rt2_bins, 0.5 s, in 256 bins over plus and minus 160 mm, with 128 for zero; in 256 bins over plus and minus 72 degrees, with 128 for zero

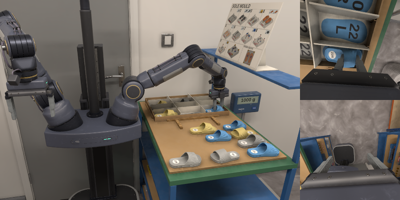R 411 -169 306, 0 0 -100, 0 -100 0, 110. L -80 745 52, 0 6 -100, -6 100 6, 33. Base. Camera 1205 80 642, -92 17 -36, 18 98 0

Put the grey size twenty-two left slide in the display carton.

0 128 128 128 128 128 128 0 128 128 127 128 128 128 136 128 128 128
